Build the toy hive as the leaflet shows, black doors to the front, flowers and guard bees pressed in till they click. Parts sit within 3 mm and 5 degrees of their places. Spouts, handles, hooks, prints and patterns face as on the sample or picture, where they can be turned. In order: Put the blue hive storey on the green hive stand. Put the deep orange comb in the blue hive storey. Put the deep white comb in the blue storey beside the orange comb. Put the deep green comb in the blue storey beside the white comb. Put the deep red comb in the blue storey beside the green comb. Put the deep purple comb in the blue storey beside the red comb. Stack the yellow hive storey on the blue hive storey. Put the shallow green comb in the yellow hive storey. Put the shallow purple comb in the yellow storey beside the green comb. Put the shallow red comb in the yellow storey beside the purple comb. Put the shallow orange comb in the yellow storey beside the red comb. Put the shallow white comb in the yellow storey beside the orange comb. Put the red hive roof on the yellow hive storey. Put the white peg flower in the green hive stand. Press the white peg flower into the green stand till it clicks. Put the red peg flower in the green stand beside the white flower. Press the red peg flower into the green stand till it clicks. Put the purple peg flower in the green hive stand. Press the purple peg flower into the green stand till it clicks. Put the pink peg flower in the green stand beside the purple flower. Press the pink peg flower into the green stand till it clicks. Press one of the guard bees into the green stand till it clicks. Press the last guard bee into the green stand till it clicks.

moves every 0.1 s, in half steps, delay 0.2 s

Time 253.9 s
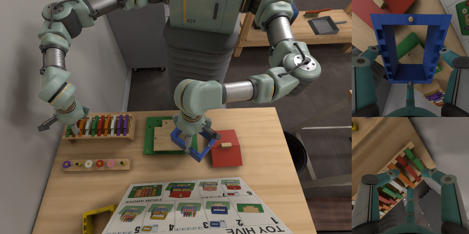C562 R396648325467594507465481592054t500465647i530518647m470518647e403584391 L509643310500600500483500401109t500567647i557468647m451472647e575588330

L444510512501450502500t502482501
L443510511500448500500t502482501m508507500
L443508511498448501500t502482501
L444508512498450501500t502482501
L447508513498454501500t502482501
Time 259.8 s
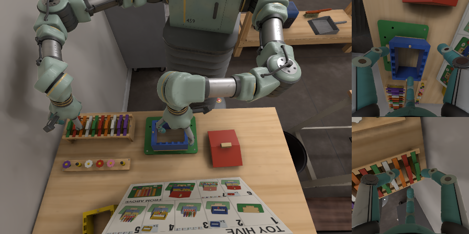C562 R395643324467594497428477566054t500465647i530518647m470518647e400581395 L501639313500600500562500421104t500571647i548472647m454473647e569590331

R499496503514452492500 L645514492502472499500i490506500m504502500
R502496503514450492500 L646516494502474499500i496503500m504502500
R502496503514450492500 L645516492502474499500t500498500i499500500m501500500
R501496502515450493500 L645516492500474500500t500485501i495503499m507504499
R501496502515452493500 L645516492500474500500t500487500i498501500m502501500
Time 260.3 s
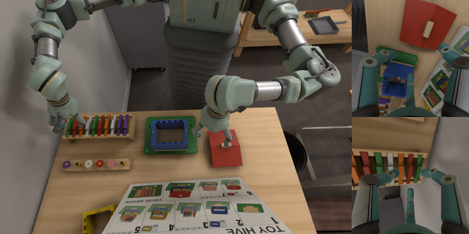C562 R395643324473596497411476539054t500465647i530518647m470518647e399580396 L527641311500600499574500433087t500572646i536480647m464479647e596594332

R503496501516452495500 L641516494500474500500t500482500
R501496502515452498500 L637516495500474500500t500484499
R503496501516450500500 L618514494500478500500t500486500
R501498502515450502500 L591510497500482500500t500488500
R504498502515450505500 L560506499t500498500i496502499m504502499
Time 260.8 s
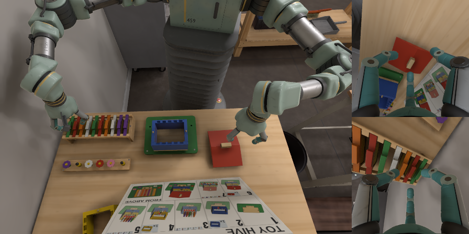C562 R395643324478598499402478502054t500465647i530518647m470518647e400578395 L558645309499600500586500449069t500552647i533481647m467481647e621596340

R502498503514450508500 L532502499t500493499i488507497m511507497
R502498503514452508500 Lt500498500i499500500m500501500
R499498503514452508500 Lt500492499i495503499m505503499
R501498502514452508500 Lt500498500i507496501m494496501
R502498503515450510500e508500490 Li505497501m495497501
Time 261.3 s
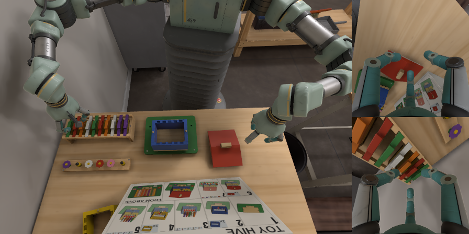C562 R395643324476597501407477470054t500465647i530518647m470518647e401576393 L570647309499600500590501456053t500541646i527484645m473484645e630597346

R504496502515450510500
R502496503515450510500
R502496503514452508500
R502498503514452508500
R502502503514454508500
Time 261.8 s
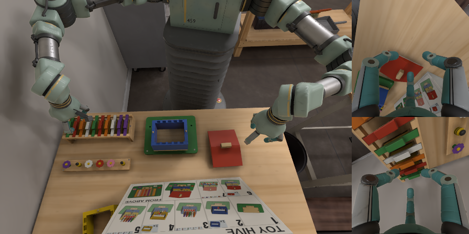C562 R395643324469595501427477436054t500465647i530518647m470518647e402575392 L570647309499600500590500456059t500538646i532481647m468481646e630597346

R502508503512456509500
R501516502510464505500
R501526502507476503500 L499498503500498500500
R499528503
hold
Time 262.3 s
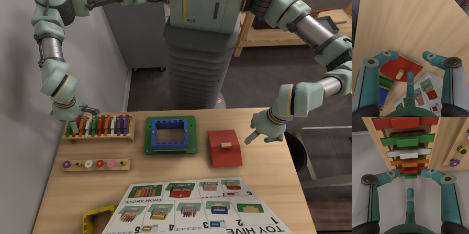C562 R395644324464593500449480416054t500465647i530518647m470518647e403574392 L570647309499600500590500456059t500538646i533481647m467481647e630597346

L501498502500500500500
hold
hold
hold
R501504502
R502510503
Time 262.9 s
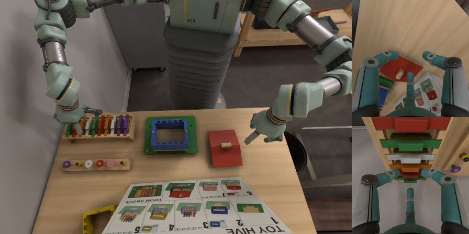C562 R395648324463593499456481412054t500465647i530518647m470518647e402575392 L570647309500600500590500456059t500538646i533481647m467481647e630597346

R502516503501502502500
R502516503
hold
hold
R499502503498500501500
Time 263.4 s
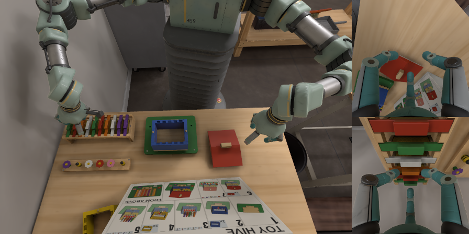C562 R395651324462593499456481412054t500465647i530518647m470518647e403577391 L570647309500600500590500456059t500538646i533481647m467481647e630597346

Rt500508500i493495500m508496500
Rt500512500i490494500m511494500
Rt500512500i490494500m511494500
R499500503t500499500i498499499m501499499
Rt500500498i496496497m500499498 L499496503
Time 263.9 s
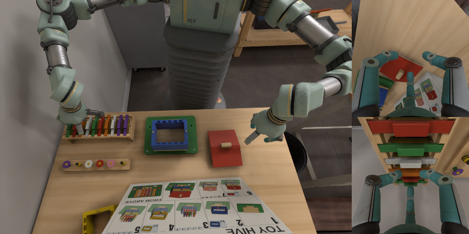C562 R395651324462593499456481412040t500472647i525515647m477514647e403577391 L570647309499600500590500456059t500538646i533481647m467481647e630597346

Rm499500498
Rt500507498i492494497m505497498
R499498503500500500500t500507499i492494498
hold
R499498503
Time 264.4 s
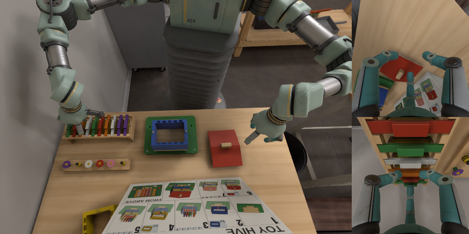C562 R395651324462593499456481412038t500471646i525515646m479512645e403577391 L570647309499600500590500456059t500538646i533481647m467481647e630597346

R499490503
R499476503
R499446503
R501410502
R513382502
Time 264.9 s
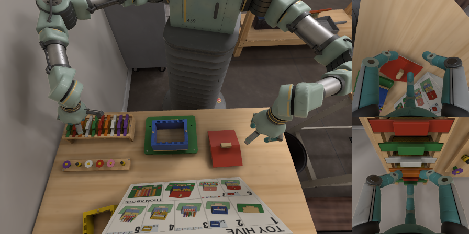C562 R395650324462593499456481412034t500473647i524516647m483510644e403577392 L570647309500600500590500456059t500538646i533481647m467481647e630597346

R532370499i495492498
R563386497
R600420491
R628454488
R643480486e557486443
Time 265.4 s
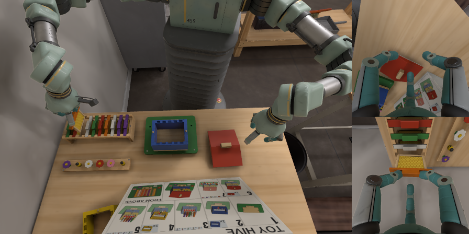C562 R401629324462593499456481412034t500472647i524516647m483510644e404564393 L570647309500600500590500456059t500538646i533481647m467481647e630597346

R648490486
R649496488
R650498489
R652500488i495491497
R652500488
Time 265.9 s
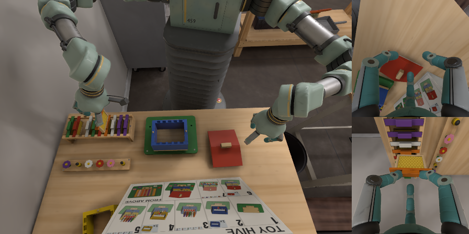C562 R426625321462592499456481412034t500472647i524516647m483510644e415559383 L570647309500600500590500456059t500538646i533481647m467481647e630597346

R651500487
R649498488e600510438
R649498488
R649498488
R649498488
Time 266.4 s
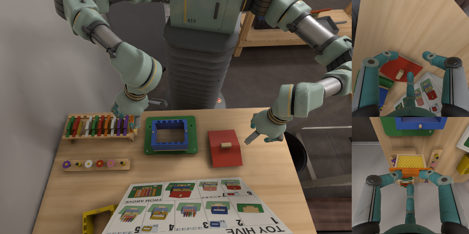C562 R458625318462592499456481412034t500472647i524515647m483510644e432558371 L570647309499600500590500456059t500538646i533481647m467481647e630597346

R647498489
R643498489
R625498490
R596498493
R562498498e560516487
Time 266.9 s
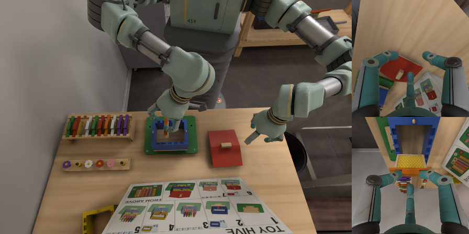C562 R488625315462592499456481412034t500472647i524515647m483510644e455559362 L571647309499600500590500456059t500538646i533481647m467481647e630597346

R531498500
R511498503
hold
hold
hold
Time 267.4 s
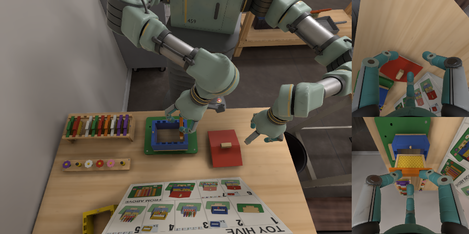C562 R498625314462592499456481413034t500472647i524515647m483510644e467561360 L570647309499600500590500456059t500538646i533481647m467481647e630597346

R499498503
hold
R497504502
R497518502500498500500
R494536501
R497556502
R497562502
